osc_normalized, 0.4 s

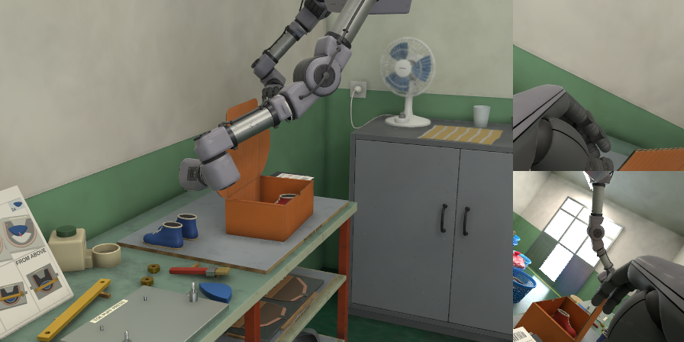R 143 -374 270, 12 62 -78, 20 75 63, 52, tips 15 13 124, 24 80 125, 5 80 125, -14 80 121, -35 80 110. L 480 143 226, -43 -82 -37, -88 48 -4, 6, tips 15 -37 124, 21 -57 126, 5 -57 125, -12 -58 122, -30 -58 110. Base. Camera 719 1815 686, -21 -94 -26, -98 22 -1

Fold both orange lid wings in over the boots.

[0.000, 0.000, 0.000, 0.000, 0.000, 0.000, -0.10, 0.000, 0.000, 0.000, 0.000, 0.000, 0.000, 0.000, 0.000, 0.000, 0.000, 0.000, 0.000, 0.000, 0.000, 0.000, 0.000, 0.000, 0.000, 0.000, 0.000, 0.000, 0.89, 0.000, 0.000, 0.000, 0.000, 0.000, 0.000, 0.000, 0.000, 0.000, 0.000, 0.000, 0.000, 0.000, 0.000, 0.000, -0.002, 0.006, 0.001]
